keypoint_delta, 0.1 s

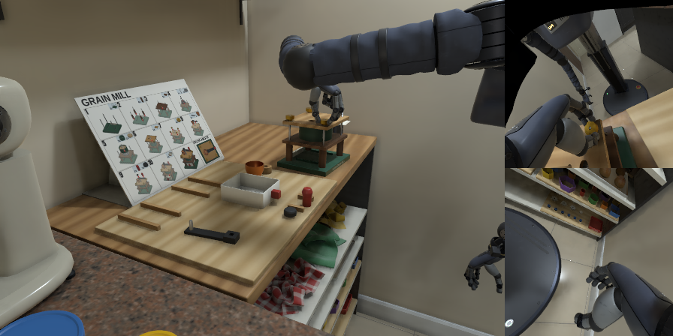R 780 820 1003, 24 93 -28, -61 37 70, 60, tips 15 9 125, 21 84 126, 4 85 125, -12 85 122, -28 87 109. L 207 240 1040, -1 100 0, -94 -1 34, 18, tips 17 -30 124, 24 -63 125, 6 -64 124, -10 -42 57, -22 -42 52. Camera 1308, 0 35 94, 100 1 0

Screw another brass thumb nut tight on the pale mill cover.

R500500500497502504502498497t500500500i500499500m500499500r500500500l500500500 L499499502515500499488500501t500499500i500500500m500500500r501500500l501501501
